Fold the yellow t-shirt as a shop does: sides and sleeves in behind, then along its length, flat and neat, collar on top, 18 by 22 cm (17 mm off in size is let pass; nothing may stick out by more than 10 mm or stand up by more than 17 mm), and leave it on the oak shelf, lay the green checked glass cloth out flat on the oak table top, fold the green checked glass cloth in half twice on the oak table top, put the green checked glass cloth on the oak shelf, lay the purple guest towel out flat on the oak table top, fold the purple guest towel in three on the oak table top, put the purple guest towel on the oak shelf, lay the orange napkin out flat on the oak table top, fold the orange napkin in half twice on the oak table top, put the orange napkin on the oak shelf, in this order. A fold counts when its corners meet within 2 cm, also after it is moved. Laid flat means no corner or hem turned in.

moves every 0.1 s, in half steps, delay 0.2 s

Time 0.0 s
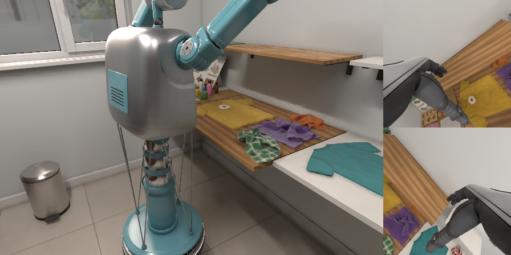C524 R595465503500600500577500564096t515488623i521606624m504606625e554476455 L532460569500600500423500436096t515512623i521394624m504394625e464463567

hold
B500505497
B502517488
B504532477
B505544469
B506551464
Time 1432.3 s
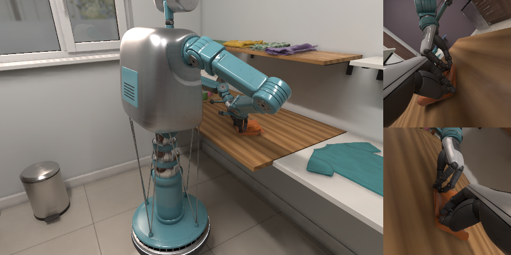C524 R559631531509599512542486590004t515538623i521557625m504557624e560557438 L555633554518594470468534588000t511449621i520460622m504446628e481576623

R498498496i500499500
Rt500501500m500499500
R500500497
hold
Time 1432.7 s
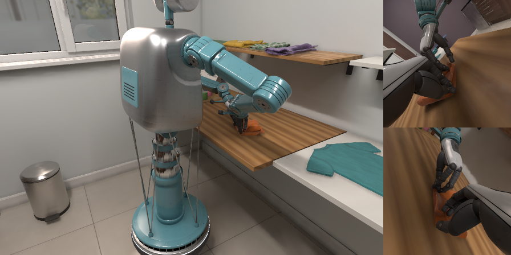C524 R558630530509599512542486590023t515528624i521566625m504566625e560556437 L555633554518594470468534588000t511449621i520460622m504446628e481576623

hold
hold
hold
R500500500497498500500
R500500500494498501500
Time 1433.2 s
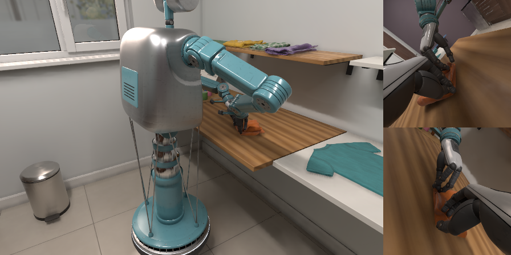C524 R558630529509599512542486590022t515528624i521565626m504565625e560556437 L555633554518594470468534588000t511449621i520460622m504446628e481576623

R500500497491496503500
R499500494487494505500
R500498493485494507500
R499498494485494507500
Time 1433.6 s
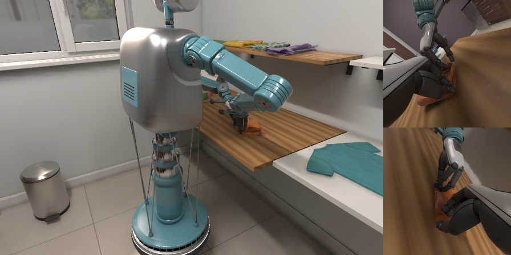C524 R558630529507600507540491591022t515528624i521565626m504565625e561555437 L555633554518594470468534588000t511449621i520460622m504446628e481576623

R499500494485494507500
R499500494485494507500
R500500493489496505500
R500500490492498501500
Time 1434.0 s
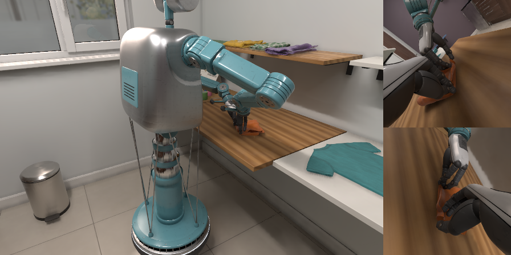C524 R557629527502600496536503593022t515528624i521565626m504565625e563554439 L555633554518594470468534588000t511449621i520460622m504446628e481576623

R499500487493498503500
R499500487
R499500487496500502500
R498500486494500501500
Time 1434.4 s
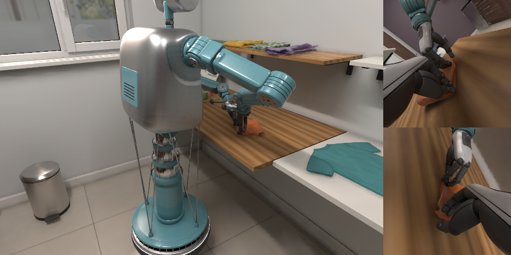C524 R557629525500600490534509594022t515528624i521565626m504565625e564553440 L555633554518594470468534588000t511449621i520460622m504446628e481576623

R499500487494500501500
R499500487
R499496487497500500500
R499492487
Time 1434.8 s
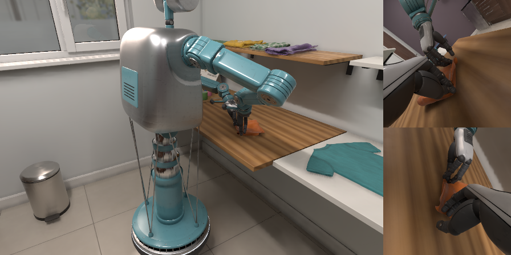C524 R557629522499599487534513593022t515528624i521565626m504565625e564552439 L555633554518594470468534588000t511449621i520460622m504446628e481576623

R500490486499500502500
R503488485
R503486485
R506486485503498500500
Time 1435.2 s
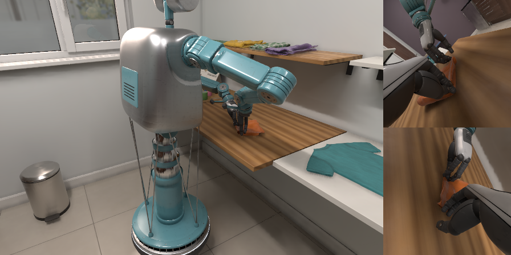C524 R557627519498599486534514593022t515528624i521565626m504565625e563549436 L555633554518594470468534588000t511449621i520460622m504446628e481576623

R512490486507492500500
R517492485510490500500
R520490485513488499500
R520490485513488499500
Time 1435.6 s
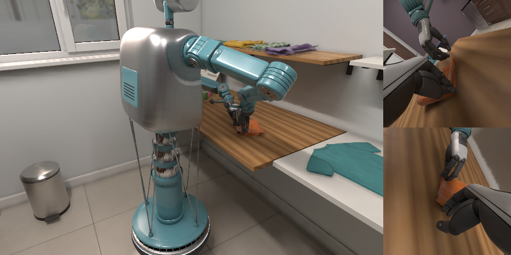C524 R559625516499599489530511595022t515528624i521565626m504565625e561544433 L555633554518594470468534588000t511449621i520460622m504446628e481576623

R522490486513488499500
R522490486513488499500
R520492485513486499500
R519492487513488499500
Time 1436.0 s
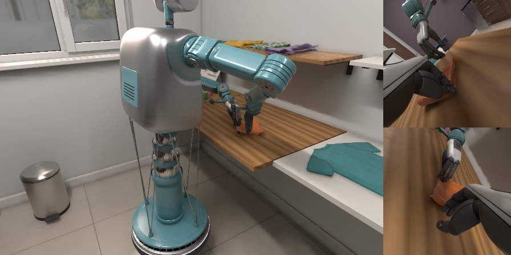C524 R563622513500600499522501598022t515528624i521565626m504565625e557538428 L555633554518594470468534588000t511449621i520460622m504446628e481576623

R517494490508492499500
R512496494506496499500
hold
hold
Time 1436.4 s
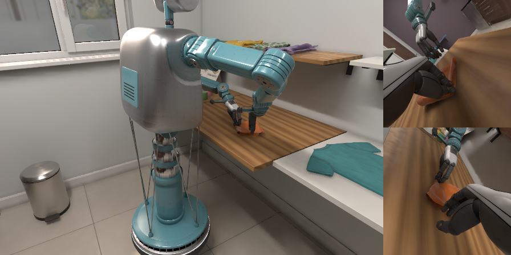C524 R567621511501600506515494599022t515528624i521565626m504565625e555534425 L555633554518594470468534588000t511449621i520460622m504446628e481576623

hold
R502500501500498500500 L500502500
R506500502 L500500500
R517500504503496500500 L500494500
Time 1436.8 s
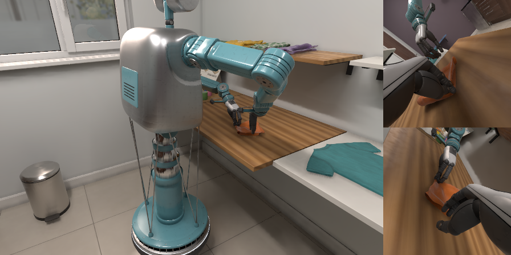C524 R567621510501600507514493599022t515528624i521565626m504565625e554534425 L555633554518594470468534588000t511449621i520460622m504446628e481576623

R524500507503492500500 L500486500
R529500511506490499500 L500482500
R532500510506490499500 L500480500
R535502510506488499500 L500478500
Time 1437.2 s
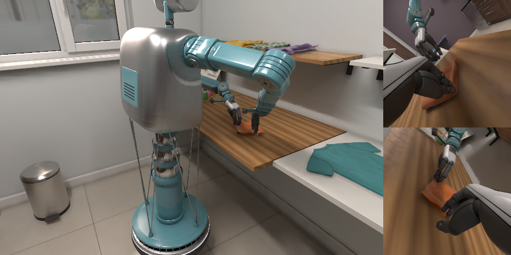C524 R571621512501600509510491599022t515528624i521565626m504565625e555535426 L555631554518594470468534588000t511449621i520460622m504446628e481575624

R535502510506488499500 L502478501
R534502511507488500500 L504480505502500501500
R532502513507488500500 L506482509504500501500t506487495i500503498m500511494
R531504514507490500500 L510482514504500501500
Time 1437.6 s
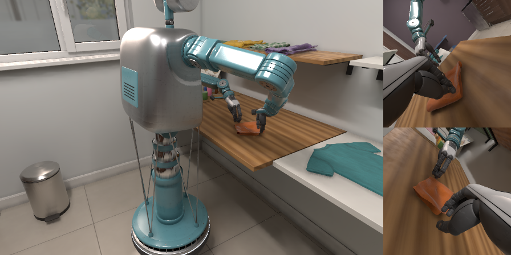C524 R578621514500599513502487599022t515528624i521565626m504565625e558537428 L555626554518594470468534588000t511449621i520460622m504446628e482573626

R530506516507490500500 L511484515506500502500t506488495i499502498
R530508516507490500500 L513484516506500502500t504493497i499500500m501508495
R531508515507490500500 L511484515505500503500t503496498i500499501m501507496
R530506513507490500500 L511484515505500503500t503499500i501498502m500507497
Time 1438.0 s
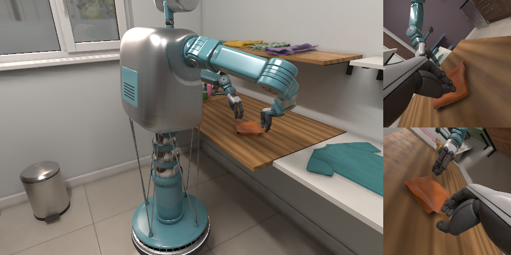C524 R585622517498598519494481598022t515528624i521565626m504565625e561541431 L557623558517595474467530590000t511449622i521457622m503445628e483570627

R524504512507492500500 L510488514t503504501i501496502m500505498
R516504509 L506492509503500500500t502506502i501495502m500504499
R509502504501498498500 L504494505503500500500t502506502
Lt502505501
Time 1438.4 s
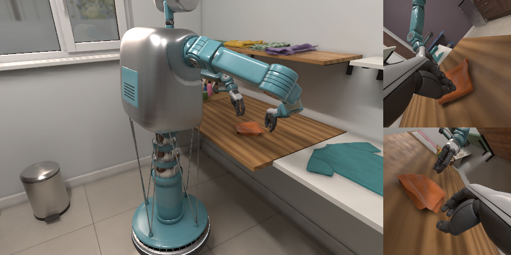C524 R590623520497597524488476596022t515528624i521565626m504565625e563546436 L559620561516596477467527590000t511451622i522454624m503445628e485567628

R503500500500500500500 Li502496501
Lm500502498
R500500500 Lt501503501i501498501m500503498
Lt501502501i501497501
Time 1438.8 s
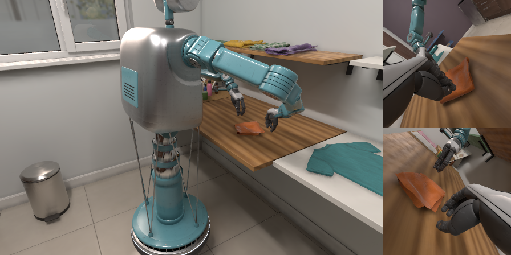C524 R591623521497597524487476596022t515528624i521565626m504565625e563547436 L560619561516596478467526591000t511452621i523454624m503446628e486566628

Lt501501501
hold
hold
R499500502500496500500t500498500i500502500m500502500 L500502497500502500500
R496500502500492500500e507496507 L501504496
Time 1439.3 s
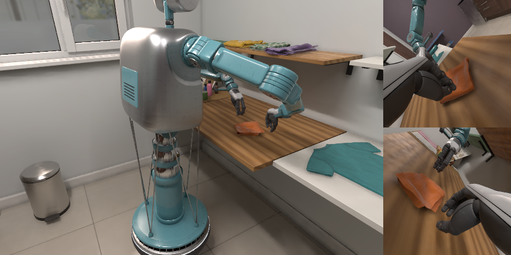C524 R591623521497597524487476596022t515528624i521565626m504565625e563547436 L560619561516596478467526591000t511452621i523453624m502446627e486566628

R492502504498486499500 L500506493499502502500
R490502508498480496500 L500508490496504502500
R486502510498474496500 L499510487497506500500
R486502510497474498500 L498510486497506500500
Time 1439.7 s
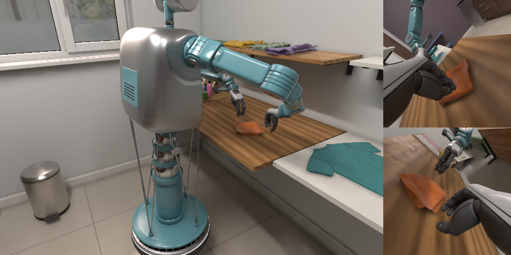C524 R590623521496597523481476595025t515527624i521567626m504567625e565547438 L560620560515596478468526591000t511452622i523453625m502446627e486566627

R487502508497474498500 L498512486497504500500t501502500
R486500510497474498500 L499510487497504500500
R486500510498474496500 L499510487497504500500
R486502510497474498500 L499510487496506502500
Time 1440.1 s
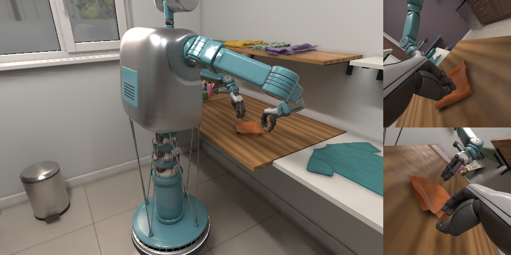C524 R587624523494598520463479590026t515526624i521567626m504567625e567549441 L559622557513596475471528592000t511452621i523453625m502446627e487569624

R487504508497476498500 L499512487496506502500
R490506508497480498500 L500512490497504500500
R492508504498488499500 L499516494e503502492
R496510502500494500500 L500516497
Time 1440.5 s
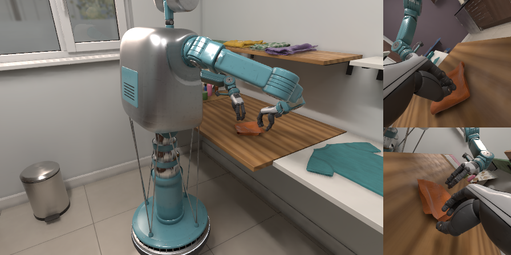C524 R584624525493598517446482582026t515526624i521567626m504567625e569551446 L559624554511595472475530592000t511452621i523453625m502447627e488571621

R500514500 L501516498
R500514500 L500516500
R500512500 L500516500
R500510500 L500514500
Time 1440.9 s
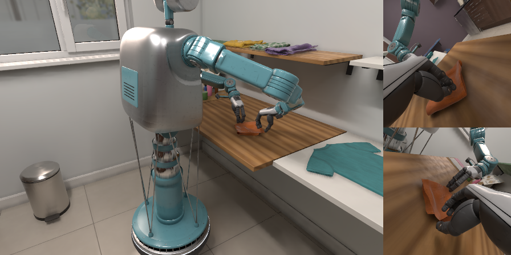C524 R584626525492598516441482579026t515526624i521567626m504567625e570552448 L559628553511595471475531592000t511452621i523453625m502447627e488572619

R500508500 L500512500t502496499i500504499m501506498
R500508500 L500510500t504482492i498513494m502511494
R500508500 L500510500t506471484i496520489m502515491
R500508500 L500510500t507470483i498521488m502515491
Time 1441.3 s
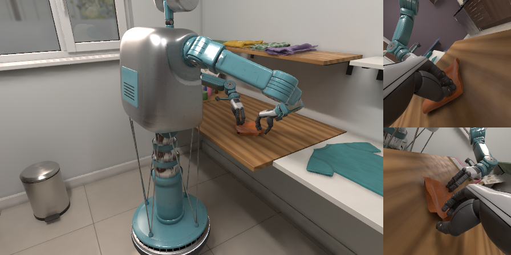C524 R583629525492598516441482579026t515526624i521567626m504567625e569553449 L559631554511595471475531592000t511452621i523453624m502447627e488573618

R500506500 L500508500m500517491
Lm495518490
Lt508472484i499517490
Lm497519489
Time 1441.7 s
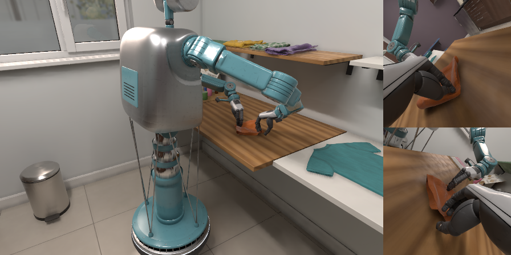C524 R583630525492598516441482579026t515526624i521567626m504567625e569554449 L559632553511595471475531592000t511449620i520458622m510445628e488574617

Lt510473484i498516490m500520489
Lt510473484i498515491
hold
Li498514491
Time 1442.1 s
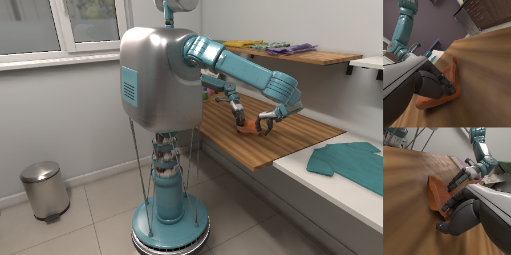C524 R583630525492598516441482579026t515526624i521567626m504567625e569554449 L559633553511595471476531592000t509448620i520461621m504444628e488574617

hold
hold
hold
Li498513492
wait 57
R499502502t500502500i500497500m500498500
R497502505t500505500i500494500m500495500
R495500507i500494500
R497500505t500504500i500494500m500495500
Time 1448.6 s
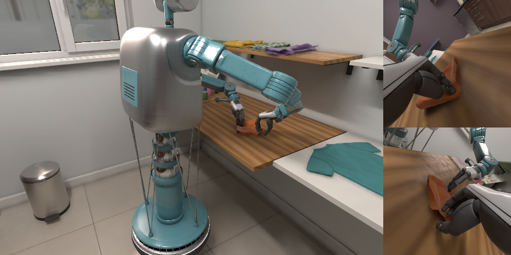C524 R583631526492598516441482579024t515527624i521566626m504566625e569554449 L559632553511595471475531592000t510448620i520461621m506444628e488574617

R497500505t500504500i500494500m500495500
R497500505t500504500i500494500m500495500
R497498505t500504500i500493500m500495500
R497498505t500504500i500493499m500495500
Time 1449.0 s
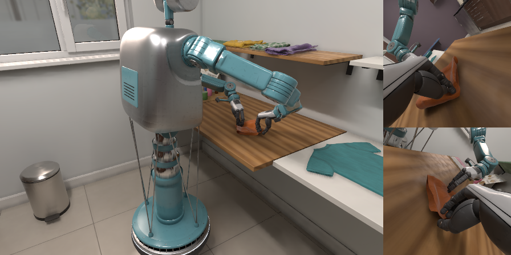C524 R582631527492598516441482579011t515533624i521558626m504560625e570554450 L559632553511595471475531592000t510448620i520461621m506444628e488574617

R497498505t500504500i500493499m500495500
Rt500504500i500494499m500495500
R499500502t500505500i500495499m500495500
Rt500505500m500495500
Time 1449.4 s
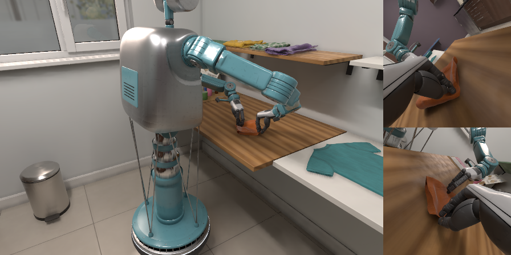C524 R582630528492598516441482579000t515537624i521551626m504554625e570555450 L559632553511595471475531592000t510448620i520461621m506444628e488574617

Rt500507500m500495500
Rt500508499
Rt501510497i499493498m500497499
Rt503525489i497483492m501492495
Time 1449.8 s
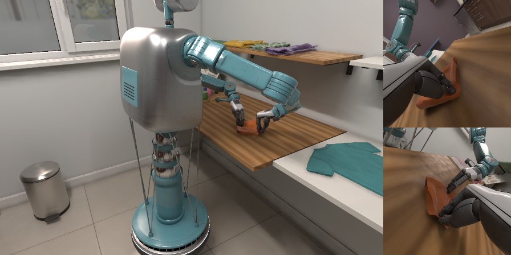C524 R581630528492598516441482579000t514539626i522550626m504548626e570555450 L559632553511595471475531592000t510448620i520461621m506444628e488574617

Rt505537481i496475487m501488493
Rt506539478i495473485m501489493
Rt506536479
hold
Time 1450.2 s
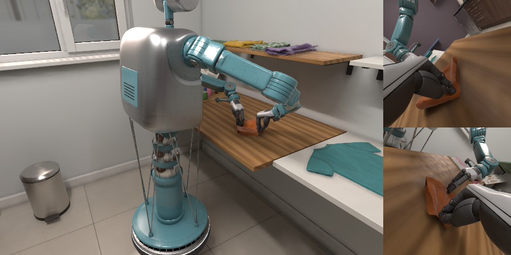C524 R581630528492598516441482579000t514544624i522549625m505545624e570555450 L559632553511595471475531592000t510448620i520461621m506444628e488574617

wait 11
R500498500
R500496500
R498492499
R498490499500502500500
R497490500
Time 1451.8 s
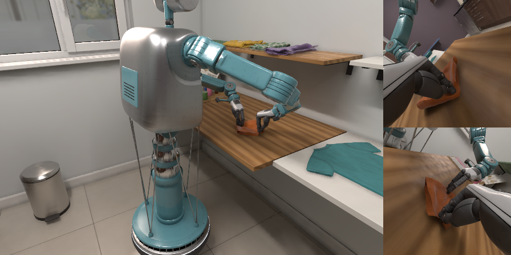C524 R581630528492598516441482579000t514545624i522548625m504545624e570554450 L559632553511595471475531592000t510448620i520461621m506444628e488574617

R496494499500502500500
R495496497500504500500
R492498494500506500500
R491498496
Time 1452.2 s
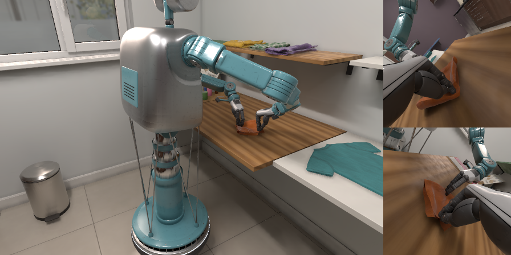C524 R581628528492598516442482580000t514545624i522548625m504545624e569553448 L559632553511595471475531592000t510448620i520461621m506444628e488574617

R489500495500504500500
R489500495500506500500
R489500495500506500500
R491500496500504500500
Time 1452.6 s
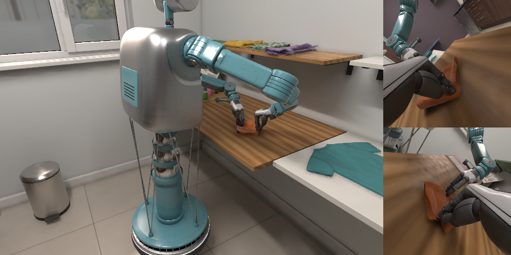C524 R579628527493598516446483582000t514545624i522549625m504545624e568552446 L559632553511595471475531592000t510448620i520461621m506444628e488574617

R491502496500506500500
R491502496
R491500496500504500500
R493500495500504500500
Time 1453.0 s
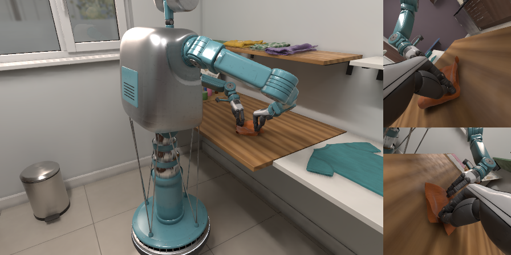C524 R576628526494598517449483584000t514545623i522549625m504545624e567551443 L559632553511595471475531592000t510448620i520461621m506444628e488574617

R495500497
R497500498500502500500
hold
hold
